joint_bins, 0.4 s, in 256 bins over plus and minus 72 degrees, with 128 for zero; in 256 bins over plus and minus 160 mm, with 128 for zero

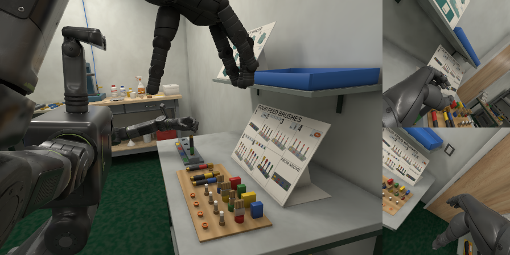R joints 168 73 -95 95 -78 115 -156, 323 -422 442, 0 0 -100, 100 -1 0, 96, tips 15 -12 123, 21 106 124, 4 106 125, -13 107 122, -28 104 102. L joints -4 59 15 115 140 -35 11, 443 264 188, 8 -100 -3, -99 -8 -13, 25, tips 15 -27 124, 21 -67 125, 4 -67 125, -13 -67 121, -27 -69 110. Torso joints 197. Base. Camera 255 -701 462, 19 94 -28, 97 -22 -7

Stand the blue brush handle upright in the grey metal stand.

128 128 128 128 128 128 128 255 128 128 128 128 128 128 128 128 128 128 128 128 128 128 128 152 130 111 124 123 115 117 63 128 128 128 128 128 128 128 128 128 128 128 128 128 128 128 128 128 128 128
